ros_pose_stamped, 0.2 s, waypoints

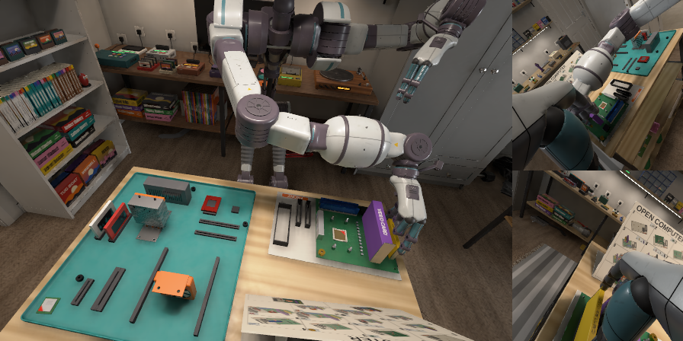R 704 340 102, 12 -2 -99, 97 -20 12, 75, tips 21 -8 153, 21 119 155, 9 56 79. L 330 429 385, 0 0 -100, -77 64 0, 119, tips 21 12 152, 34 -127 155, 9 -129 155. Base. Camera 1100 -129 694, -74 6 -67, 3 100 7
right_pose: {position: {x: 0.7044, y: 0.3400, z: 0.1018}, orientation: {x: 0.775, y: 0.629, z: 0.037, w: 0.046}}
right_gripper: {position: 0.0750}
right_thumb: {thumb_x: 0.0207, thumb_y: -0.0076, thumb_z: 0.1529}
right_index: {index_x: 0.0214, index_y: 0.1195, index_z: 0.1546}
right_middle: {middle_x: 0.0087, middle_y: 0.0563, middle_z: 0.0787}
left_pose: {position: {x: 0.3301, y: 0.4288, z: 0.3852}, orientation: {x: -0.423, y: 0.906, z: -0.002, w: 0.001}}
left_gripper: {position: 0.1190}
left_thumb: {thumb_x: 0.0210, thumb_y: 0.0121, thumb_z: 0.1524}
left_index: {index_x: 0.0338, index_y: -0.1267, index_z: 0.1547}
left_middle: {middle_x: 0.0086, middle_y: -0.1285, middle_z: 0.1546}
base: {forward: 0.0000, left: 0.0000, turn_left: 0.000}

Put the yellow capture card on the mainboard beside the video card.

right_pose: {position: {x: 0.7044, y: 0.3401, z: 0.0939}, orientation: {x: 0.778, y: 0.626, z: 0.037, w: 0.046}}
right_gripper: {position: 0.0600}
right_thumb: {thumb_x: 0.0222, thumb_y: 0.0264, thumb_z: 0.1550}
right_index: {index_x: 0.0232, index_y: 0.0885, index_z: 0.1563}
right_middle: {middle_x: 0.0087, middle_y: 0.0563, middle_z: 0.0786}
left_pose: {position: {x: 0.3307, y: 0.4290, z: 0.3850}, orientation: {x: -0.422, y: 0.906, z: -0.003, w: 0.000}}
left_thumb: {thumb_x: 0.0220, thumb_y: 0.0125, thumb_z: 0.1528}
left_index: {index_x: 0.0339, index_y: -0.1283, index_z: 0.1548}
left_middle: {middle_x: 0.0086, middle_y: -0.1291, middle_z: 0.1546}
